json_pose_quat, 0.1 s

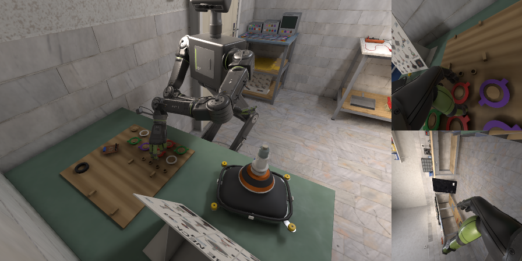R 15 257 173, -93 11 34, -12 80 -59, 96, tips 15 -12 123, 21 106 124, 4 106 125, -13 107 122, -28 104 102. L 523 157 33, 2 1 -100, -69 -72 -2, 65, tips 15 -7 125, 23 -88 126, 7 -88 125, -10 -40 66, -21 -40 59. Base. Camera 753 774 650, -47 -63 -62, -79 62 -3
{"right": {"position": [0.015, 0.257, 0.173], "rotation": [0.786, -0.222, -0.530, 0.229], "gripper": 0.096, "thumb": [0.015, -0.012, 0.123], "index": [0.021, 0.106, 0.124], "middle": [0.004, 0.106, 0.125], "ring": [-0.013, 0.107, 0.122], "little": [-0.028, 0.104, 0.102]}, "left": {"position": [0.523, 0.157, 0.033], "rotation": [0.008, -0.927, 0.374, -0.005], "gripper": 0.065, "thumb": [0.015, -0.007, 0.125], "index": [0.023, -0.088, 0.126], "middle": [0.007, -0.088, 0.125], "ring": [-0.010, -0.040, 0.066], "little": [-0.021, -0.040, 0.059]}, "base": [0.000, 0.000, 0.000]}

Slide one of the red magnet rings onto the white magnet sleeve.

{"right": {"position": [0.014, 0.257, 0.173], "rotation": [0.786, -0.221, -0.531, 0.228]}, "left": {"position": [0.523, 0.157, 0.031], "rotation": [0.009, -0.927, 0.374, -0.006], "gripper": 0.060, "thumb": [0.015, -0.013, 0.125], "index": [0.023, -0.086, 0.126], "middle": [0.007, -0.085, 0.125], "ring": [-0.010, -0.040, 0.065], "little": [-0.021, -0.039, 0.059]}}
